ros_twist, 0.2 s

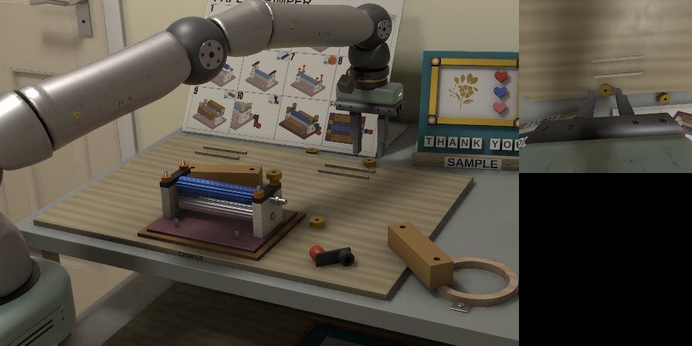R 715 -291 48, 0 0 -100, -1 100 0, 36. Camera -659 -831 611, 81 45 -38, 47 -88 -5

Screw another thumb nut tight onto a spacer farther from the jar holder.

twist: {linear: {x: 0.001, y: -0.001, z: -0.062}, angular: {x: 0.00, y: 0.00, z: 0.07}}
gripper: {position: 0.036}
